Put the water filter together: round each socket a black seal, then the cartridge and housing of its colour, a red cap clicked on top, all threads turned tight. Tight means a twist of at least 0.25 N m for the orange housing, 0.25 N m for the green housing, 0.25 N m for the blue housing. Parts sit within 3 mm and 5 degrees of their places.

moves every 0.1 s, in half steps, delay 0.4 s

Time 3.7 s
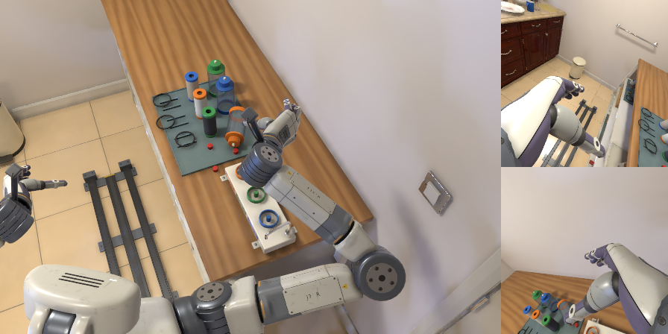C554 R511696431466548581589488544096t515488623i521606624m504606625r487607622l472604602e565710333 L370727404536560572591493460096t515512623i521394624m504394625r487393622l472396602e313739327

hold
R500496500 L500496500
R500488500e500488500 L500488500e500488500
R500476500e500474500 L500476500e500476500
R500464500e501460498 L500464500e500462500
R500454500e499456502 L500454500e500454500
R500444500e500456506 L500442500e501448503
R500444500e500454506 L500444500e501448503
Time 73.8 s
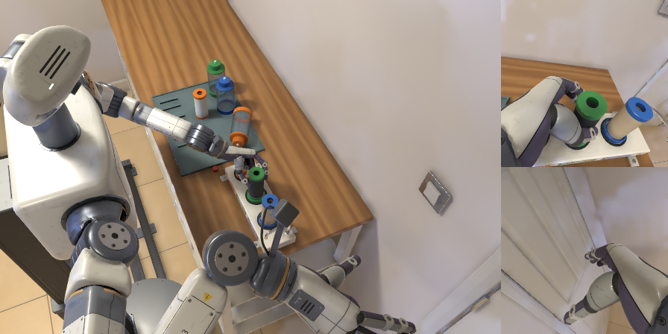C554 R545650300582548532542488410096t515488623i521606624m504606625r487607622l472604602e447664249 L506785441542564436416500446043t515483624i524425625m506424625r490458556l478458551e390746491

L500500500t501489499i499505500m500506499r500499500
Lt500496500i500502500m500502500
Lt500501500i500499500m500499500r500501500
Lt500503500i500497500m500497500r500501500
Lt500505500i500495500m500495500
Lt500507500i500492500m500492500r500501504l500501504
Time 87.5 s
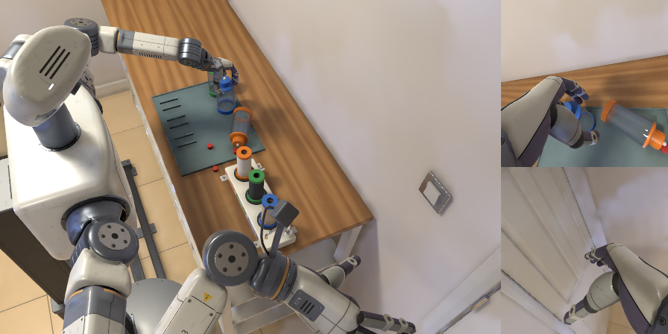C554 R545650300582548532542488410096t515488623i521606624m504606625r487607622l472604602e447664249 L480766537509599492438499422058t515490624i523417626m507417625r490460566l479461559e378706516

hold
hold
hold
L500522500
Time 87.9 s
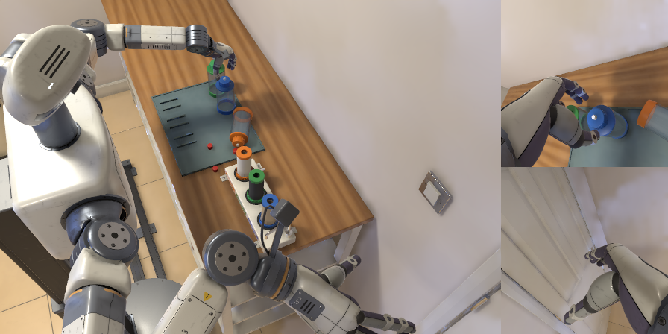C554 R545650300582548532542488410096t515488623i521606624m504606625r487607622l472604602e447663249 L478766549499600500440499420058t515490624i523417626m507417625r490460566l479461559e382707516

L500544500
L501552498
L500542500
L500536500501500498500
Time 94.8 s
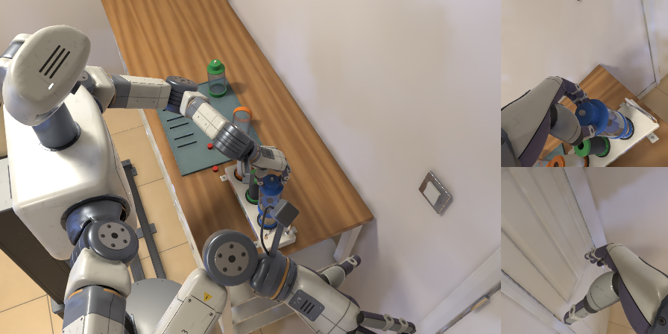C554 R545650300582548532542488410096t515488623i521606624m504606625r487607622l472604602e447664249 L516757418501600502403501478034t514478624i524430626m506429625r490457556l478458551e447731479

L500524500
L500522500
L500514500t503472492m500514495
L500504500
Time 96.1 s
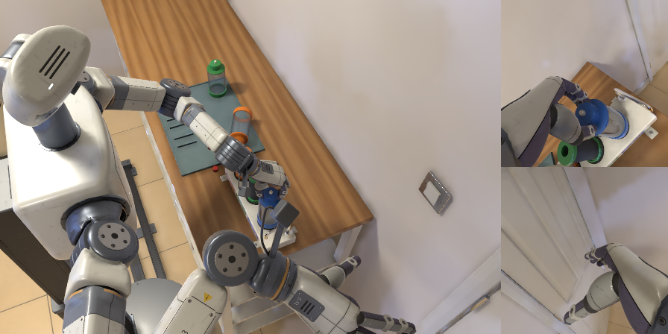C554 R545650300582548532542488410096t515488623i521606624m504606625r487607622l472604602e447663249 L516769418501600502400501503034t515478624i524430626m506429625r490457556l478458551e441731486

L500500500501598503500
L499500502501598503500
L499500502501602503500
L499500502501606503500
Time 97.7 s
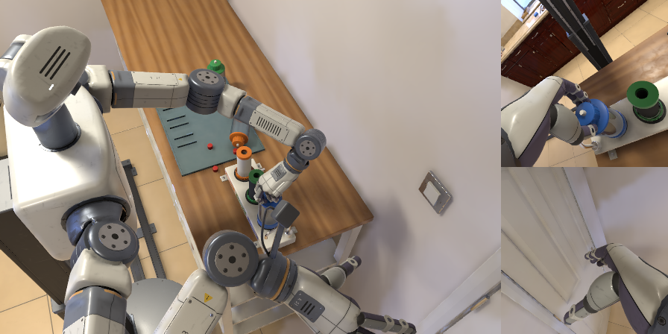C554 R545650300582548532542489410096t515488623i521606624m504606625r487607622l472604602e447664249 L516769418501600501595499532034t516479624i524430626m506430625r490457556l478458551e471707457

Lt500477494i498513497m500511497
Lt500491498i499505499m500504499
Lt500501500i500499500m500499500
Lt500503500i500497500m500497500
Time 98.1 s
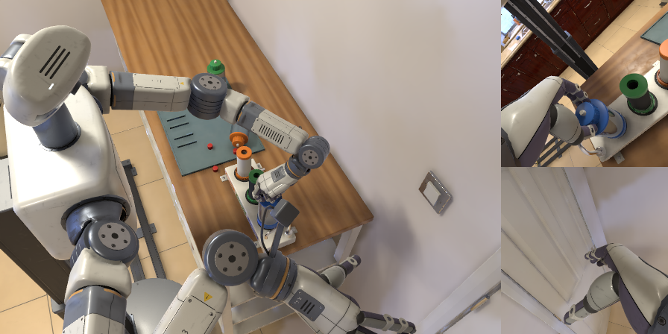C554 R545650300582548532542488410096t515488623i521606624m504606625r487607622l472604602e447664249 L516769418501600502598499522034t515479624i523430626m506430625r490457556l478458551e472706455

Lt500504500i500495500m500495500
Lt500504500i500495500m500494500r500501502l500501501
Lt500502500m500497500r500502506l500502505
Li500499500r500501504l500501504
L499502502t500501500i500499500m500499500r500501507l500500504
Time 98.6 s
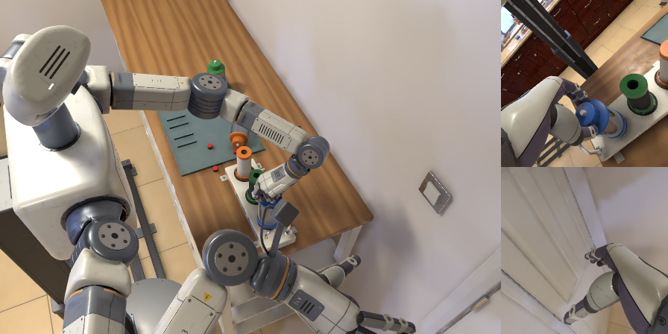C554 R545650300582548532542488410096t515488623i521606624m504606625r487607622l472604602e447664249 L516769418501600502598499522041t515482624i523426626m506426625r490457556l478458551e472706455

L499502502497500501500l501501504
L499504502497496501500r500501504l501501504
L500502500497472501500e494502519
L500502500497444501500r500500501
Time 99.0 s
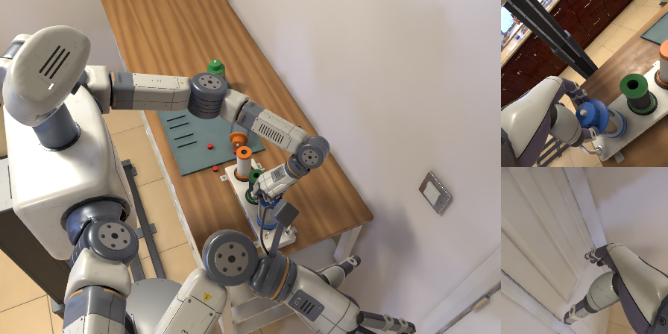C554 R545650300582548532542488410096t515488623i521606624m504606625r487607622l472604602e447664249 L516769418501600502597499522046t515484624i524423626m506423625r490459561l478460555e472706456

L500500500498416499500
L499502502498398499500e455526593
L499500502500388500500
L499500502498384499500
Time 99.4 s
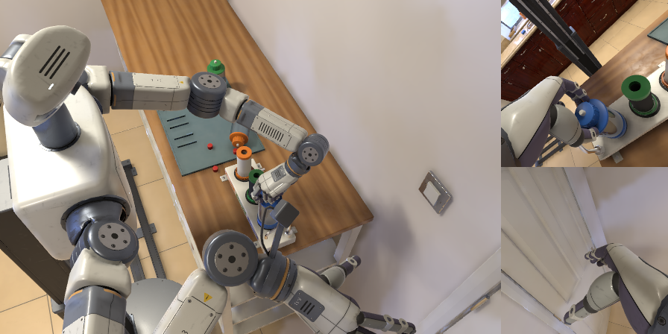C554 R545650300582548532542489410096t515488623i521606624m504606625r487607622l472604602e447663249 L516769418500600501592500539048t515485624i524422626m506422625r490460566l479461559e471707459

L500500500498384499500e428522596
L500500500498384499500
L500500500498392499500
L500500500499398497500
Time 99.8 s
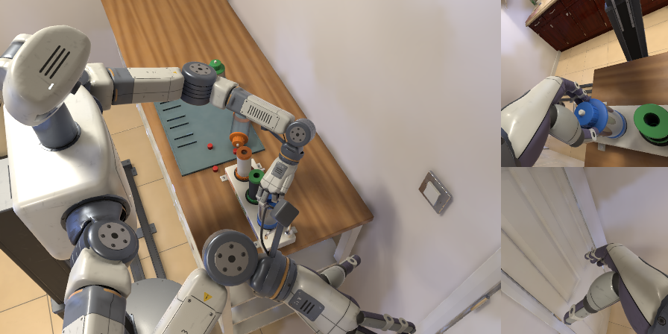C554 R545650300582548532542488410096t515488623i521606624m504606625r487607622l472604602e447664249 L516770418500600501544499590048t515485624i524422626m507421625r490460566l479461559e461712477

L500500500501406498500
L499500497500408500500e466508527
L499500497498410499500
L499500497498406499500
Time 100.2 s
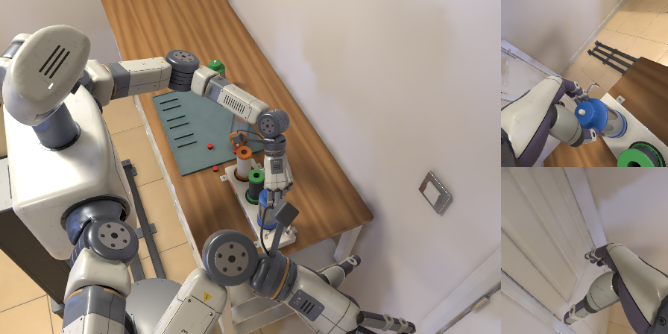C554 R545650300582548532542488410096t515488623i521606624m504606625r487607622l472604602e447663249 L516770418500600501464499593048t515485624i524422626m507422625r490460566l479461559e448714492

L502500501500402500500
L502500501500394500500
L502500501500390500500
L503500499501386498500
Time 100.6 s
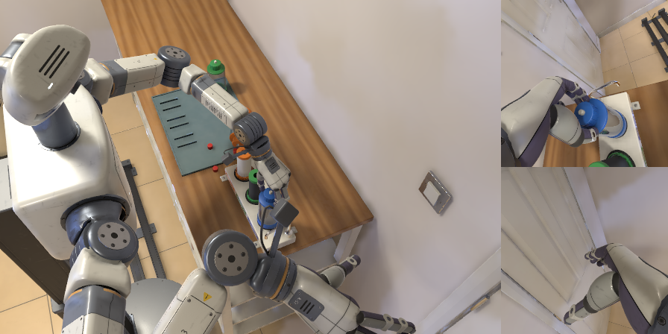C554 R545650300582548532542488410096t515488623i521606624m504606625r487607622l472604602e447663249 L516770418500600500416500555048t515485624i524422626m507422625r490460566l479461559e443717495

L503500499502384501500e538548416
L503500499502394501500
L500500500502406501500
L500502500502436501500
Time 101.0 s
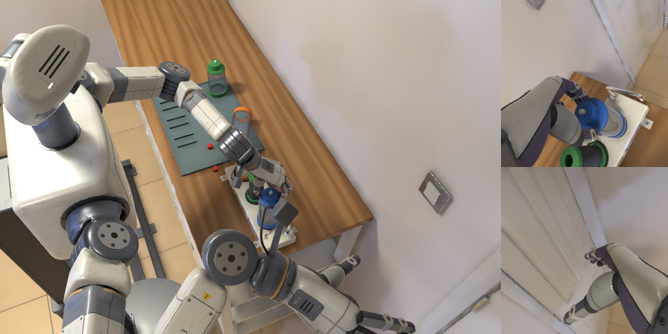C554 R545650300582548532542488410096t515488623i521606624m504606625r487607622l472604602e447663249 L516769418500600499400500494048t515485624i524422626m506422625r490460566l479461559e444728486

hold
hold
Lt500497500i500503500m500503500
Lt500491500i500508500m500509500
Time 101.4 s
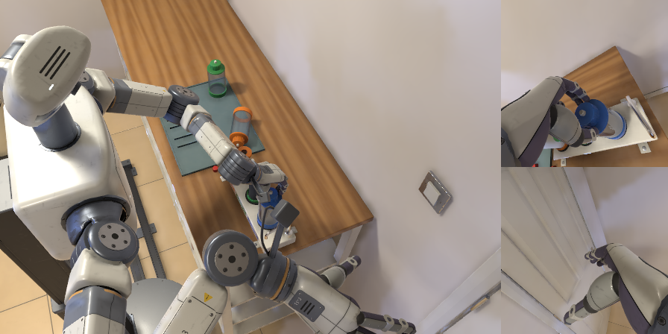C554 R545650300582548532542489410096t515488623i521606624m504606625r487607622l472604602e447664249 L516769418501600499422500437048t515485624i524422626m506422625r490460566l479461559e450735471

L500500500t500491499i500505499m500504499r500500499
Lt500496500i500506500m500505500r499500500
Lt500501500i500501500m500505500
Lr500500501
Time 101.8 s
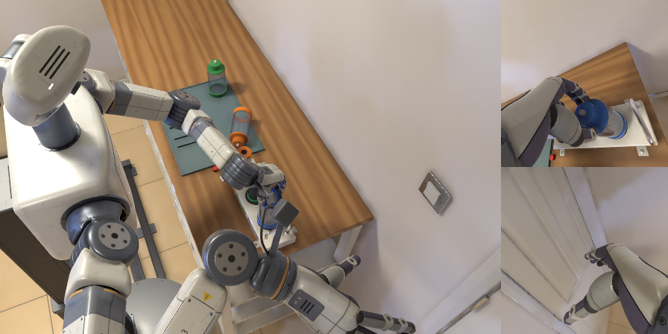C554 R545650300582548532542488410096t515488623i521606624m504606625r487607622l472604602e447664249 L516769418501600500424500435041t515482624i524426626m506425625r490460566l479461559e450735470

Lt500491499i500505499m500503499r501500500
Lt501479495i499510497m499507497r500500497l500500498
Lt502470491i498514496m499512495
L498500499500520500500t502471491i498514496r500500497l501500497
L500500500500550500500t502471491i498516496m500513496r500500497e486480548
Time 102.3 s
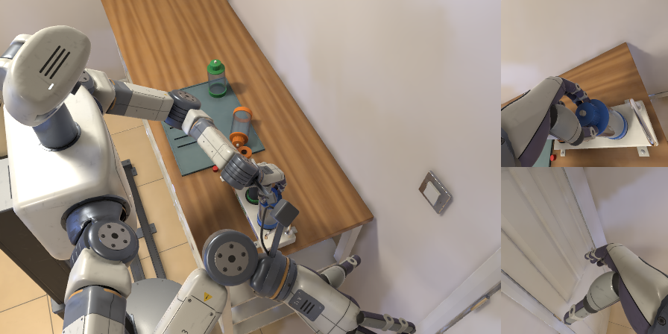C554 R545650300582548532542488410096t515488623i521606624m504606625r487607622l472604602e447664249 L516769418501600500424500435037t515480625i524429626m507428625r490460566l479461559e450735470

L500500500499580502500l501499498
L499500502499600502500r500500497l500500498
L499500502500610500500l500500498e465452587
L500500500500612500500r500499497l500500498
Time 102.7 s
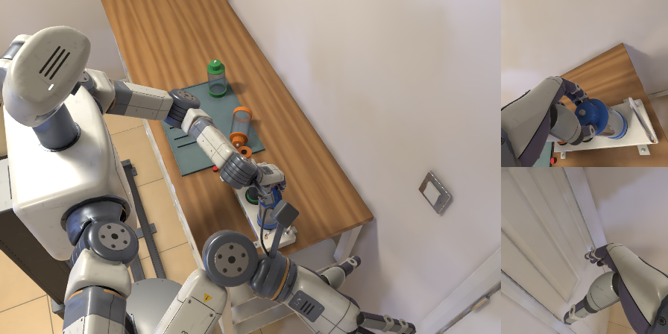C554 R545650300582548532542489410096t515488623i521606624m504606625r487607622l472604602e447664249 L516769418500600500416501446034t515478624i524429625m506429625r490460562l479461556e449733474

L500500500500610500500
L500500500497608501500r500499498l500499498
L499500502497602501500e513430532
L499500502497594501500
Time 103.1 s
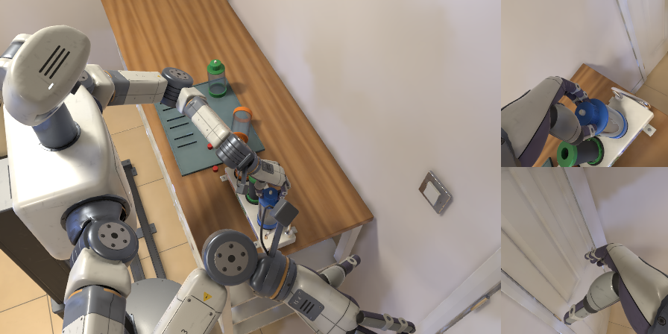C554 R545650300582548532542488410096t515488623i521606624m504606625r487607622l472604602e447664249 L516769418500600501401500514034t515478624i524429625m506429625r490460559l479460554e443724489

L500500500500588500500r499499499l500499499
L500500500500590500500
L500500500500592500500
L500500500499598502500r500498499
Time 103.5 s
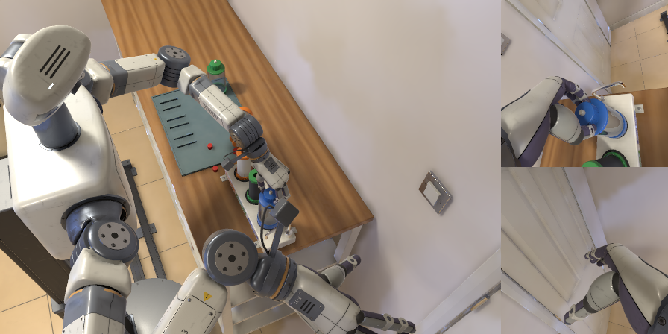C554 R545650300582548532542488410096t515488623i521606624m504606625r487607622l472604602e447663249 L516770418500600500432500573034t515478624i524429625m506429625r490459557l479459552e445713496

L500500500502606501500
L500500500500612500500
L500500500500614500500
L500498500500614500500e567472404
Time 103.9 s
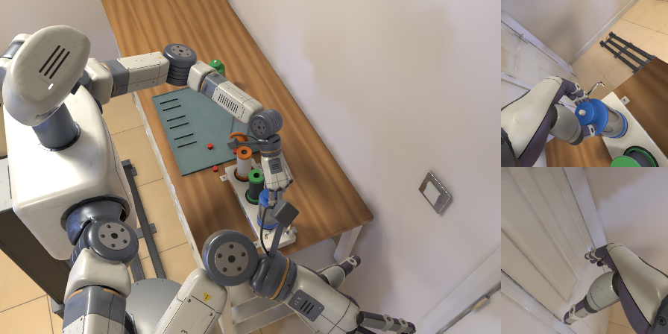C554 R545650300582548532542488410096t515488623i521606624m504606625r487607622l472604602e447663249 L516770418500600500487500599034t515478624i524429625m506429625r490458556l478459551e451712490

L500498500503614499500e567460400
L500498500503606499500
L500498500503594499500
L500498500502570501500
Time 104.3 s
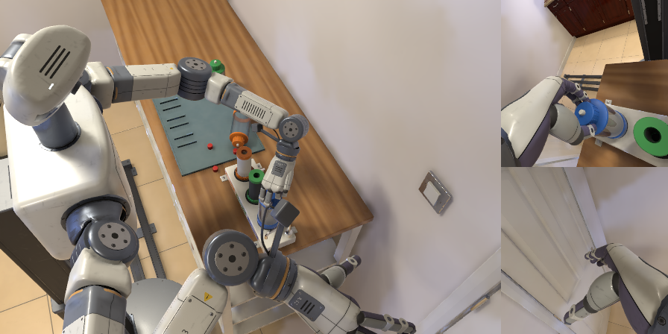C554 R545650300582548532542488410096t515488623i521606624m504606625r487607622l472604602e447663249 L516770418500600499566501575034t515478624i524429625m506429625r490457556l478459551e464710473

hold
L500498500501512498500
L497498501501502498500
hold
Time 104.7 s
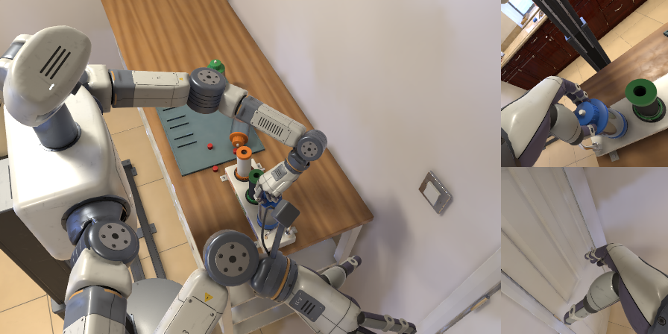C554 R545650300582548532542488410096t515488623i521606624m504606625r487607622l472604602e447664249 L516770418500600500595500531034t515478624i524429625m506429625r490457556l478459551e472705457

L500498500
hold
hold
hold
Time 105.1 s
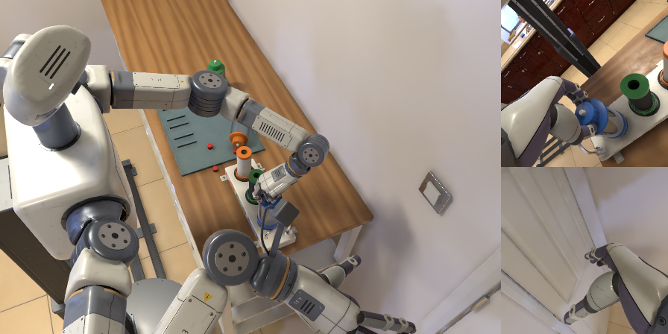C554 R545650300582548532542488410096t515488623i521606624m504606625r487607622l472604602e447664249 L516770418500600500597500526034t515478624i524429625m506429625r490457556l478459551e472705456

hold
L500496500
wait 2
Lt501485497i499508498m500507498
Lt500501500i500501500m500501500
Lt500502500i500498500m500498500
Lt500504500i500496500m500496500
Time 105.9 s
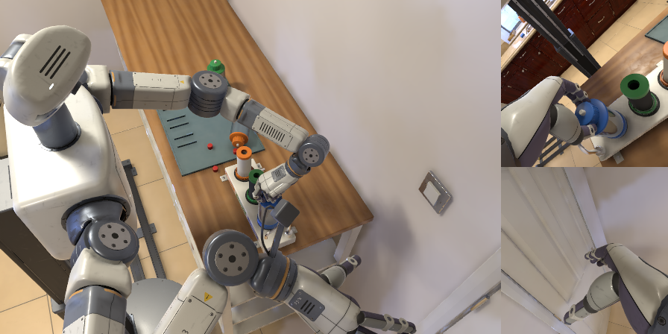C554 R545650300582548532542488410096t515488623i521606624m504606625r487607622l472604602e447664249 L516770418500600500597500526034t515478624i524429625m506429625r490457556l478459551e472705456

Lt500505500i500495500m500494500r500501502l500501501
Lt500503500r500504504l501503503
Lm500499500r500501505l501502505
Lr500501503
Lt500501500i500499500m500499500r500499504l500500502
